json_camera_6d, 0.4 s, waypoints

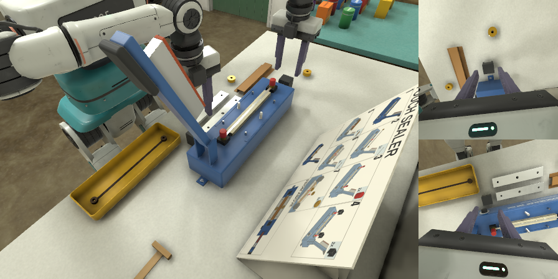R -32 -62 681, 7 66 75, 85 -43 30, 58. L 253 -229 850, 6 66 75, 79 43 -44, 58. Camera 1385, -6 -66 -75
{"right": {"position": [-0.032, -0.062, 0.681], "rotation": [-0.516, -0.616, 0.595, 0.854, -0.428, 0.296], "gripper": 0.058}, "left": {"position": [0.253, -0.229, 0.850], "rotation": [0.610, -0.619, 0.494, 0.790, 0.426, -0.442], "gripper": 0.058}}

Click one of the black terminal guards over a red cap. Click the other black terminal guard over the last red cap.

{"right": {"position": [-0.045, -0.048, 0.715], "rotation": [-0.785, -0.429, 0.448, 0.616, -0.619, 0.488], "gripper": 0.058}, "left": {"position": [0.253, -0.228, 0.851], "rotation": [0.605, -0.623, 0.495, 0.794, 0.422, -0.439], "gripper": 0.058}}
